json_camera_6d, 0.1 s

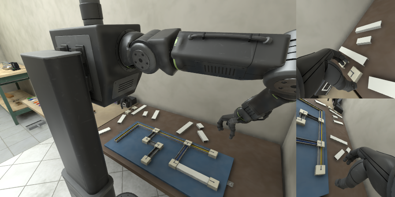R 349 153 680, 5 91 41, -24 -39 89, 50, tips 13 8 104, 20 71 105, 5 71 106, -8 34 56, -18 33 50. L -165 60 1154, 5 91 40, -84 26 -48, 57, tips 12 -5 105, 20 -74 105, 5 -74 105, -9 -34 56, -18 -33 50. Base. Camera 580, -5 -91 -42
{"right": {"position": [0.349, 0.153, 0.680], "rotation": [-0.969, 0.149, -0.198, -0.241, -0.391, 0.888], "gripper": 0.050, "thumb": [0.013, 0.008, 0.104], "index": [0.020, 0.071, 0.105], "middle": [0.005, 0.071, 0.106], "ring": [-0.008, 0.034, 0.056], "little": [-0.018, 0.033, 0.050]}, "left": {"position": [-0.165, 0.060, 1.154], "rotation": [0.542, 0.314, -0.780, -0.839, 0.257, -0.480], "gripper": 0.057, "thumb": [0.012, -0.005, 0.105], "index": [0.020, -0.074, 0.105], "middle": [0.005, -0.074, 0.105], "ring": [-0.009, -0.034, 0.056], "little": [-0.018, -0.033, 0.050]}, "base": [0.000, 0.000, 0.000]}

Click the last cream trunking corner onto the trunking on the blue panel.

{"right": {"position": [0.350, 0.152, 0.680], "rotation": [-0.971, 0.144, -0.192, -0.234, -0.393, 0.889], "gripper": 0.050, "thumb": [0.013, 0.008, 0.104], "index": [0.020, 0.071, 0.105], "middle": [0.005, 0.072, 0.106], "ring": [-0.008, 0.034, 0.056], "little": [-0.018, 0.033, 0.050]}, "left": {"position": [-0.158, 0.077, 1.170], "rotation": [0.741, 0.247, -0.625, -0.670, 0.343, -0.659], "gripper": 0.057, "thumb": [0.013, -0.005, 0.105], "index": [0.020, -0.074, 0.105], "middle": [0.005, -0.075, 0.105], "ring": [-0.009, -0.034, 0.055], "little": [-0.017, -0.033, 0.050]}, "base": [0.000, 0.000, 0.000]}
